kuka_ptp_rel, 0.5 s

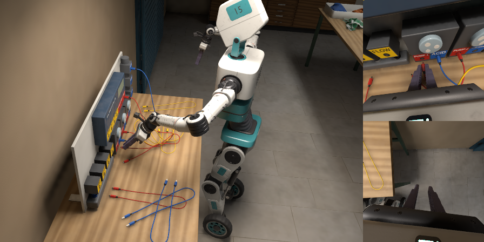R joints 132 90 -126 114 -92 81 -161, 415 -439 191, 25 2 -97, 10 -100 0, 32. L joints 80 83 -106 111 38 -44 71, 510 477 77, 62 18 -77, 28 -96 0, 12. Torso joints 388. Base. Camera -196 1679 1274, 25 -76 -59, -93 -35 6

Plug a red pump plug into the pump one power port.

R: PTP_REL {A1 -0.17, A2 0.01, A3 -0.15, A4 -0.01, A5 -0.13, A6 -0.29, A7 -0.01}
L: PTP_REL {A1 1.26, A2 -1.55, A3 -1.18, A4 -2.33, A5 1.04, A6 0.77, A7 -0.65}
L: GRIP(0.2)
SET_torso({t1 1.6})
